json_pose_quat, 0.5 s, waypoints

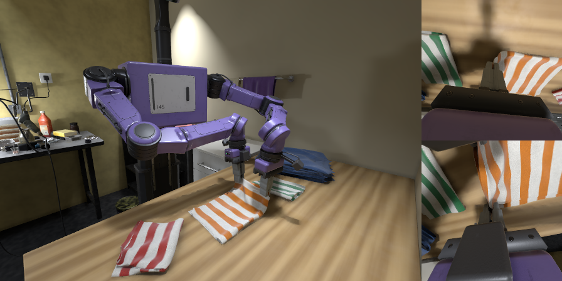R 372 155 894, 12 1 -99, 3 -100 -1, 9. L 497 158 893, -7 1 -100, 2 -100 -1, 3. Base. Camera 865 -340 1230, -78 57 -26, 58 81 1
{"right": {"position": [0.372, 0.155, 0.894], "rotation": [0.006, -0.998, -0.015, -0.062], "gripper": 0.009}, "left": {"position": [0.497, 0.158, 0.893], "rotation": [0.004, -0.999, -0.013, 0.036], "gripper": 0.003}, "base": [0.000, 0.000, 0.000]}

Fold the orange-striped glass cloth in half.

{"right": {"position": [0.375, 0.116, 0.920], "rotation": [0.029, -0.998, -0.013, -0.063], "gripper": 0.001}, "left": {"position": [0.500, 0.119, 0.919], "rotation": [0.025, -0.999, -0.014, 0.037], "gripper": 0.000}}
